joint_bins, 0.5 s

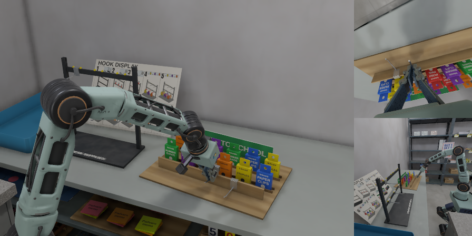R joints 32 15 0 105 24 35 -44, 553 -244 70, 51 -4 -86, 8 100 0, 2. Torso joints 191. Base. Camera -437 -622 780, 81 41 -43, 45 -89 -1

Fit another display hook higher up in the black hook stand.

91 112 126 103 82 171 197 0 128 128 128 128
